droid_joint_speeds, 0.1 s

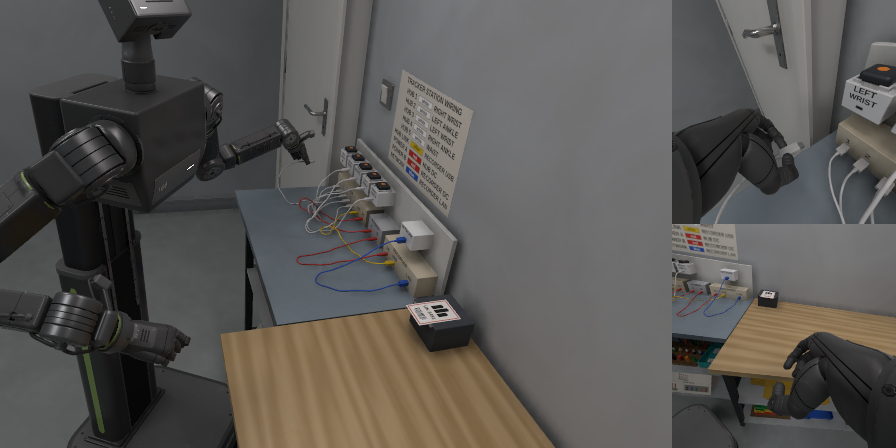R joints -49 38 45 131 94 -69 -9, 270 -320 181, -13 51 -85, 97 26 1, 11, tips 14 22 91, 15 56 91, 5 36 62, -8 34 55, -18 33 50. L joints -21 29 60 94 11 -67 75, 221 731 124, 45 17 -87, 38 -93 1, 3, tips 16 -28 90, 16 -48 92, 6 -38 53, -8 -36 47, -18 -35 43. Torso joints 781. Base. Camera 670 -906 843, -17 85 -49, 96 25 10

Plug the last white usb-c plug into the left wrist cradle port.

[0.00, 0.00, 0.00, 0.00, 0.00, 0.00, 0.00, 0.86, 0.000, 0.000, 0.000, 0.000, 0.000, 0.000, 0.000, 0.000, 0.000, 0.000, 0.000, 0.000, 0.000, 0.000, 0.000, 0.79, 0.32, -0.44, -0.78, -0.55, 0.00, 0.36, 1.00, 0.000, 0.000, 0.000, 0.000, 0.000, 0.000, 0.000, 0.000, 0.000, 0.000, 0.000, 0.000, 0.000, 0.000, 0.000, 0.000, 0.000, 0.000, 0.00]
